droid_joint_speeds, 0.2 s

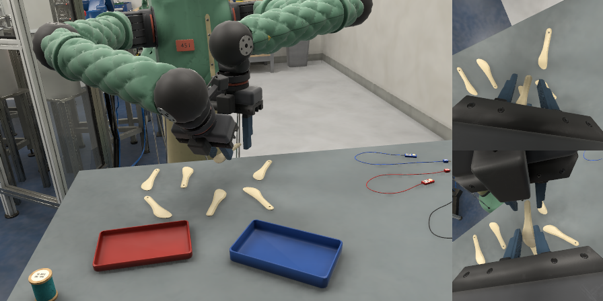R joints 95 23 -100 55 -44 100 -109, 932 -104 92, -51 39 -76, 61 80 0, 25. L joints 99 16 -98 78 99 -87 16, 885 -57 91, 0 1 -100, 70 71 0, 42. Torso joints 553. Camera 1679 -265 430, -89 21 -40, 25 97 -5

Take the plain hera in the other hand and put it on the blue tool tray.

[-0.01, 0.00, 0.00, 0.01, -0.01, -0.01, 0.00, 1.00, 0.08, 0.07, 0.01, 0.11, 0.05, -0.04, 0.04, 0.62, 0.013]
